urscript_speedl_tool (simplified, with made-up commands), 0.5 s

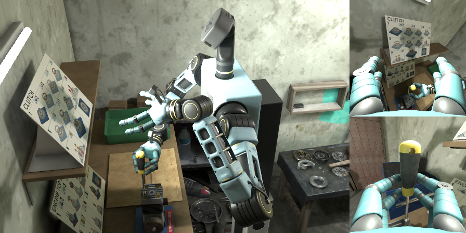R -156 947 1080, -28 7 -96, -96 -5 28, 23, tips 18 -18 129, 19 21 130, -19 18 131, -19 -18 131. L -136 611 954, -82 32 47, 41 -23 88, 112, tips 19 66 131, 19 -66 131, -19 -66 131, -19 66 131. Base. Camera 1305, -2 55 83, 100 3 0

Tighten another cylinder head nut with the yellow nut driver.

right: speedl(in_tool([0.000, -0.003, 0.002, -0.53, -0.02, 0.04]), a=5)
right: rq_move(235)
right: set_thumb([0.000, 0.000, 0.000])
right: set_index([0.000, 0.000, 0.000])
right: set_middle([0.000, 0.000, 0.000])
right: set_ring([0.000, 0.000, 0.000])
left: speedl(in_tool([0.000, -0.001, -0.001, 0.00, 0.00, 0.00]), a=5)
left: rq_move(0)
left: set_thumb([0.000, 0.000, 0.000])
left: set_index([0.000, 0.000, 0.000])
left: set_middle([0.000, 0.000, 0.000])
left: set_ring([0.000, 0.000, 0.000])
set_base([0.000, 0.000, 0.000])
